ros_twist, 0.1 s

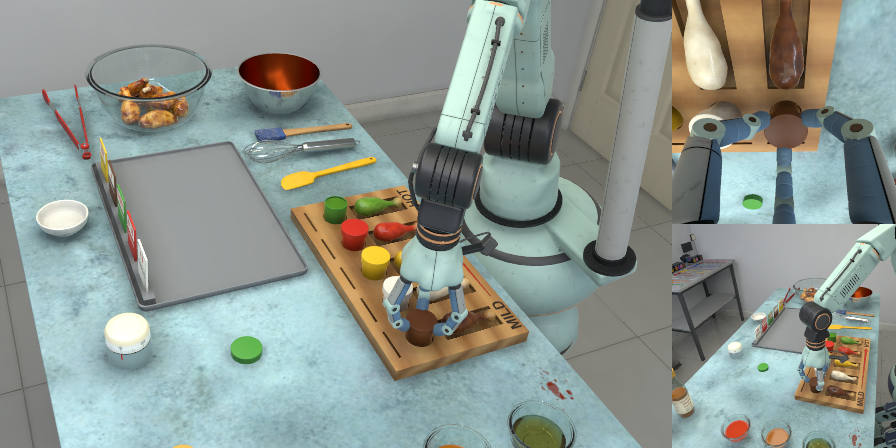R 310 279 57, 1 1 -100, 51 86 1, 38, tips 0 -24 145, 24 14 145, -25 15 145. Base. Camera 823 978 871, -36 -71 -61, -91 41 7

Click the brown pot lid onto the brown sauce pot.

twist: {linear: {x: 0.000, y: 0.000, z: 0.060}, angular: {x: 0.00, y: 0.00, z: 0.00}}
gripper: {position: 0.023}
thumb: {thumb_x: 0.000, thumb_y: 0.000, thumb_z: 0.000}
index: {index_x: 0.000, index_y: 0.000, index_z: 0.000}
middle: {middle_x: 0.000, middle_y: 0.000, middle_z: 0.000}
cmd_vel: {linear: {x: 0.000, y: 0.000}, angular: {z: 0.00}}
